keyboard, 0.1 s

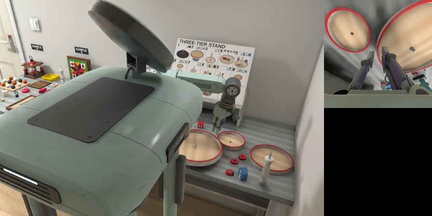R 279 705 1056, -13 98 15, -80 -2 -59, 20. Base. Camera 816, 1 49 87, 100 -1 0

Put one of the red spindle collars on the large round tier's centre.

> d5 r3 s8 q4 l1 z32
